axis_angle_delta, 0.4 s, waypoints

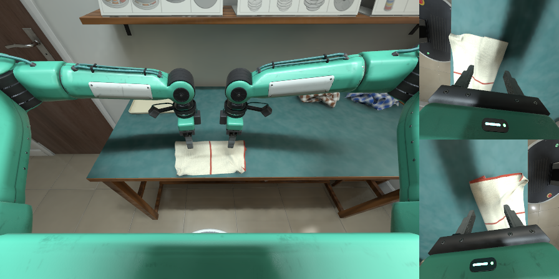R 495 -79 865, 0 0 -100, -100 7 0, 68. L 493 72 865, 1 -1 -100, 100 10 1, 70. Base. Head 0 50. Camera 132 0 1285, 64 0 -77, 0 -100 0

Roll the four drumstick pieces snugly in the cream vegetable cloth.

right position: 0.5 0.3 0.1; rotation: 0.00 0.03 1.00 4.6; gripper: 7.1
left position: 0.5 -0.4 0.0; rotation: 0.00 0.00 -1.00 4.0
base: 0.0 0.0 0.0
head: 0.0 -0.1
